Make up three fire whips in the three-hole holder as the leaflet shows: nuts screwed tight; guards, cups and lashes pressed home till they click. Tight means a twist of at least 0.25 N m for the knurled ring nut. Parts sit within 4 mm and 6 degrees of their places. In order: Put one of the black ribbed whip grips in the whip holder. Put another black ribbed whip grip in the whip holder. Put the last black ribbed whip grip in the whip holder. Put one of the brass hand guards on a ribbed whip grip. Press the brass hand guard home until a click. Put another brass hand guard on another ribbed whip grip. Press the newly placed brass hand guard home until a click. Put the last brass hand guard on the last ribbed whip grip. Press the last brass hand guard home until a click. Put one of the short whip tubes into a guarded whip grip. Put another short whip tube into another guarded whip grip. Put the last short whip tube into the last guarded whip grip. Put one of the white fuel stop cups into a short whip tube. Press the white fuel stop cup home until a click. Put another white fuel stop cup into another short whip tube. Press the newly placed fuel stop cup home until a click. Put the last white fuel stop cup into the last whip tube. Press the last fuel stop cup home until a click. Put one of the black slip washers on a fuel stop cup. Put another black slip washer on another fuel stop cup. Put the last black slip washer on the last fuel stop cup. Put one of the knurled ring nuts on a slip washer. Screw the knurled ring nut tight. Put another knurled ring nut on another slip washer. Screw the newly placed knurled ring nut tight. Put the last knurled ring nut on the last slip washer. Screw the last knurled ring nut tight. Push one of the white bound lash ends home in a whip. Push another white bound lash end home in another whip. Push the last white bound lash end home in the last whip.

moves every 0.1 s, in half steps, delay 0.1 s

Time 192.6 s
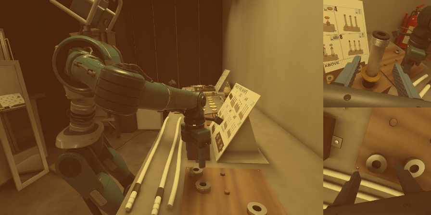C513 R525585396500600500541500409065e479511340 L527550447562522425423500436060e457556553

hold
R500500500
R500506500 L503502496
R501526502 L514506484e506510477
R503546501 L528508471e510518457
R504550500 L535510463e510520444
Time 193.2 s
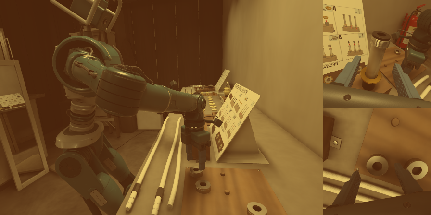C513 R525589397500600500541500409065e480511341 L529551445562522425423500436060e458557551

R500540500 L536510460e507520438
R500520500 L529510468e503516447
L518508478e505508466
L510502488e504504485
L503500496
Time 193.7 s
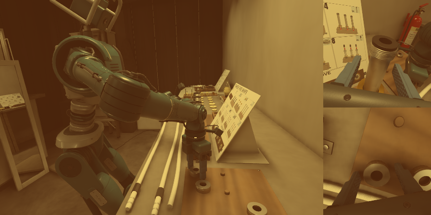C513 R525596397500600500541500409065e481514342 L537554437562522425423500436060e460561537

hold
hold
R500500500500500500460 L500500500500500500460
R500500500500500500460 L500500500500500500460
R500500500500500500460 L500500500500500500460
